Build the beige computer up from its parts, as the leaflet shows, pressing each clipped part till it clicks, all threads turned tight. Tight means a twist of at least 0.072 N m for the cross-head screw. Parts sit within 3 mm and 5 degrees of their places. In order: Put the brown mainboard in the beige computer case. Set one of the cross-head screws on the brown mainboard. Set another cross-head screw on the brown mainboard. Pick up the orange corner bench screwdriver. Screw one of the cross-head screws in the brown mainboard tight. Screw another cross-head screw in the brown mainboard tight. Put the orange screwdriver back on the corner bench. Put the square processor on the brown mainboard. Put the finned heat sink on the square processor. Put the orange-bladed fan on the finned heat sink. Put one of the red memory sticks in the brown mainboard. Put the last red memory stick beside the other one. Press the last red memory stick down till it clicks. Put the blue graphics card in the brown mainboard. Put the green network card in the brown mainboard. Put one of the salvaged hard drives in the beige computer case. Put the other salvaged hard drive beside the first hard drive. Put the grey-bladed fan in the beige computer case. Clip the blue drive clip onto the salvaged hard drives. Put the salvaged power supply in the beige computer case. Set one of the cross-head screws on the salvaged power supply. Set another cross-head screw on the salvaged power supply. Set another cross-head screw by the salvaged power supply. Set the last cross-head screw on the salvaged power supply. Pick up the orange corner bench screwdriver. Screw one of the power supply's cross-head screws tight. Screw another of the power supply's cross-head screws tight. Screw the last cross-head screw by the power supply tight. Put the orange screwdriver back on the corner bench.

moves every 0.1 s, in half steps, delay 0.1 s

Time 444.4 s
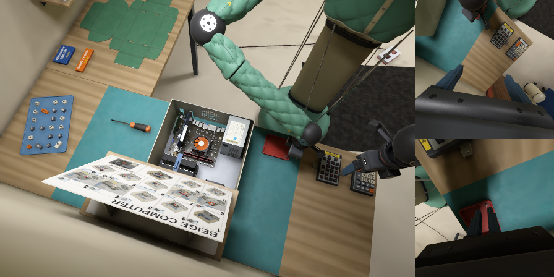C569 R588769336500600500453500412014e505665416 L612687296500600500599500511093e741622292

R506500492500560500500e505522503
R504498491499552502500e505522503
R503500495499536502500
R504500498500520500500
hold
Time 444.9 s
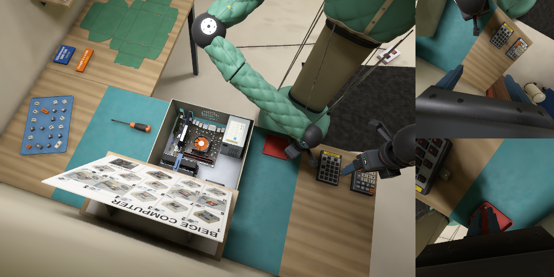C569 R589769334500600500418499443014e506670417 L612687296500600500599500511093e742622292

R503500499500502500500
hold
hold
R498518511
R491538520
R488548525
